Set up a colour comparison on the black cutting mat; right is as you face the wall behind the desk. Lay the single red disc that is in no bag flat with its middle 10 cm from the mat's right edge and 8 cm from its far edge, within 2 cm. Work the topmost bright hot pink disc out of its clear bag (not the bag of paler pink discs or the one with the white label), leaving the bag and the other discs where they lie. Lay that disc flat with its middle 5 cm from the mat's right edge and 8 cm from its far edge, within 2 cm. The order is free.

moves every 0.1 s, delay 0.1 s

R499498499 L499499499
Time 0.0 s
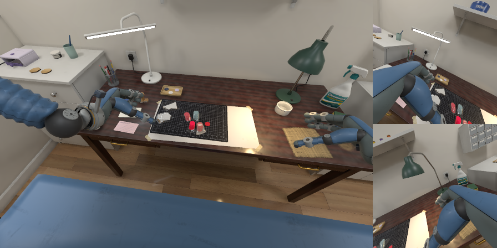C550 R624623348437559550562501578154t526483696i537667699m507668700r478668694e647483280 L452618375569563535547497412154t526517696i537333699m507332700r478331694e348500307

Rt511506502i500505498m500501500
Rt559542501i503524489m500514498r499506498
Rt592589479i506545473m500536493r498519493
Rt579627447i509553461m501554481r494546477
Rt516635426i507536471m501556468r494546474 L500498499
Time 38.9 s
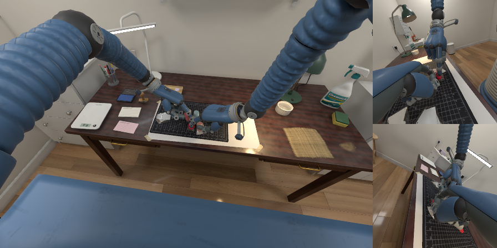C550 R531667380497599513417490554000t556624651i550675693m509564603r481560595e573501324 L484671402509596472400509500000t556376651i550323693m509435603r482440595e432536351

hold
R501499499
hold
Ri499500501 Li501502500
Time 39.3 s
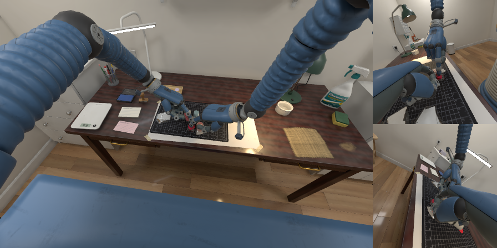C550 R531667380497599513417490554000t556624651i550675693m509564603r481560595e573501324 L484671402509596472400509500000t556376651i550324694m509435603r482440595e432536351

hold
Li501502500
hold
Ri499500500
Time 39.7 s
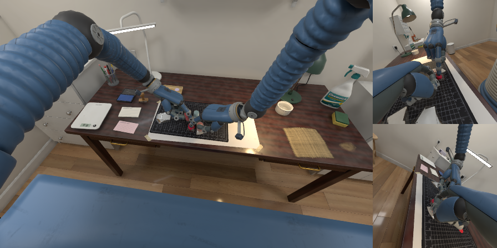C550 R531667380497599514417490554000t556624651i550676694m509564603r481560595e573501324 L484671402509596472400509500000t556376651i550325693m509435603r482440595e432536351

hold
Ri499501499
hold
Ri498500500
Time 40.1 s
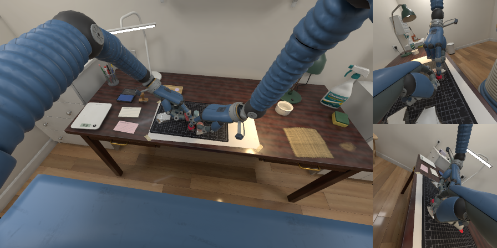C550 R531667380497599513417490554000t556624651i550677693m509564603r481560595e573501324 L484671402509596472400509500000t556376651i550325693m509435603r482440595e432536351

Ri498499500
Li502501501
hold
hold
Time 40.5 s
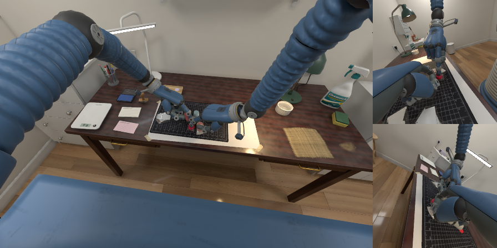C550 R531667380497599513417490554000t556624651i550676693m509564603r481560595e573501324 L484671402509596472400509500000t556376651i550324693m509435603r482440595e432536351

Ri499499501
hold
hold
R500499496 L501500499
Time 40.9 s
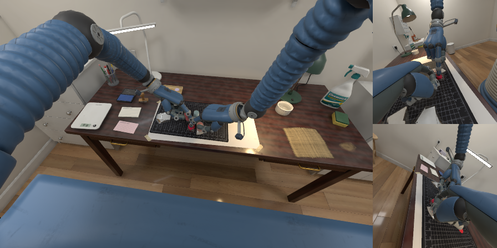C550 R531667380497599514417490554000t556624651i550676693m509564603r481560595e573501324 L484671402509596472400509500000t556376651i550324694m509435603r482440595e432536351

R500499494i499499500 L501501499
R499499492 L501502500i501502500
L501502501
R499499496 L501502503
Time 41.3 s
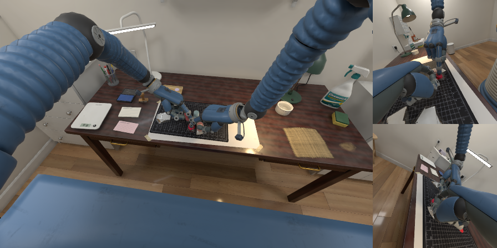C550 R531667378497599513417490555000t556624651i549675693m509564603r481560595e572501324 L484671402509596472400510500000t556376651i552324693m509435603r482440595e432537351

R500498500i501500500 L501502504i499502501
R501498503 L501502506
R501498504 L501502506i498502501
R501498505 L501502506i498502501
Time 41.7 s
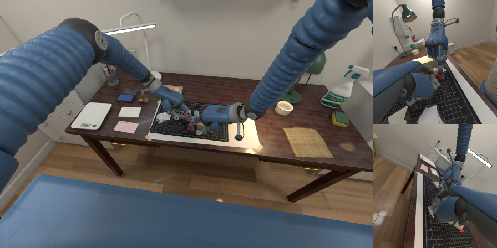C550 R531667379498599513417491555000t556624651i550675693m509564603r481560595e572501324 L484672404510595472401510501000t556376651i551324693m509435603r482440595e433541351

R501499504i500501500 L501502506i498502501
R501499504 L501502506i498502501
R501499503 L501502505
R501499502 L501501503
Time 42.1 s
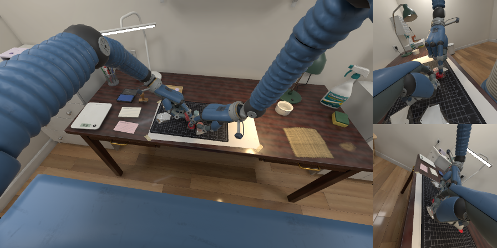C550 R531667381497599513417490555000t556624651i550677693m509564603r481560595e573501324 L484673406510595472401510501000t556376651i550324693m509435603r482440595e433544351

hold
Ri500498501
hold
hold
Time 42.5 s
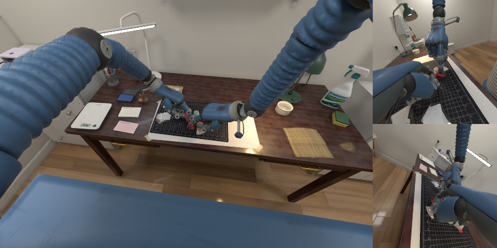C550 R531667381497599513417490555000t556624651i550676693m509564603r481560595e574502324 L485673407509595472401510501000t556376651i550324693m509435603r482440595e434544351

hold
hold
Ri500498500 Li500502500
hold
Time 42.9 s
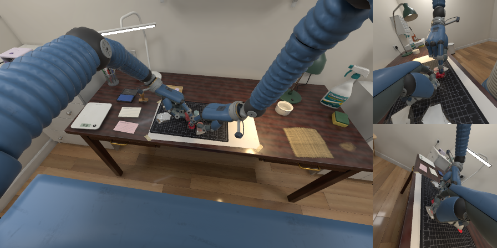C550 R532667381497599513417490555000t556624651i550675693m509564603r481560595e574502324 L485673407509596472401510501000t556376651i550325693m509435603r482440595e434544351

hold
Li500502501
hold
hold
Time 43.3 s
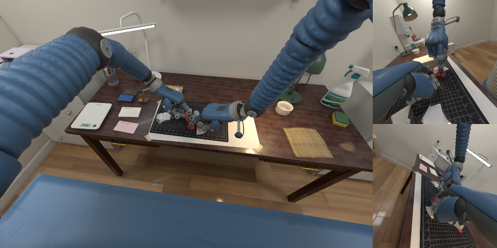C550 R532667381497599513417490555000t556624651i550675693m509564603r481560595e574502324 L485673407509596472400510501000t556376651i550325693m509435603r482440595e434544351

Ri499500500 Li500502501
hold
hold
hold
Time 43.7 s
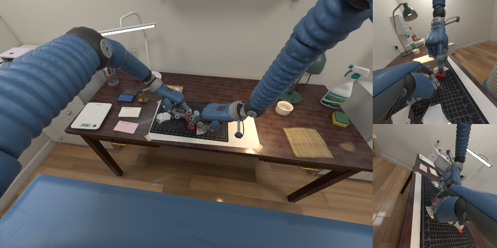C550 R532667381497599513417490555000t556624651i550676693m509564603r481560595e574502324 L485673407509596472400510500000t556376651i550325693m509435603r482440595e434544351

hold
Li500501501
Ri500500501
hold
hold
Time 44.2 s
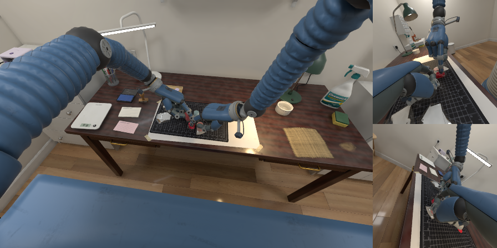C550 R532667381497599513417490555000t556624651i550676693m509564603r481560595e574502324 L485673407509596472400510500000t556376651i550324694m509435603r482440595e434544351

hold
Ri501500500
hold
hold
